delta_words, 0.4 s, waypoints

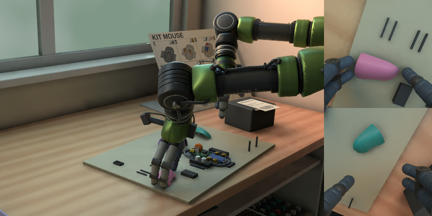R 186 366 1242, 0 100 0, 11 0 99, 71, tips 0 -44 146, 12 43 146, -12 43 147. L 24 429 928, -16 99 5, 37 1 93, 71, tips 0 45 146, 12 -44 146, -12 -44 147. Base. Camera 457, 1 29 96, 100 -3 0

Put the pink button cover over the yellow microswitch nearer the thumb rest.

R right 0 open 1t500500500i500500500m500500500 L down 1 tipaway 0 close 11t500492500i500506500m500500500 B500500500
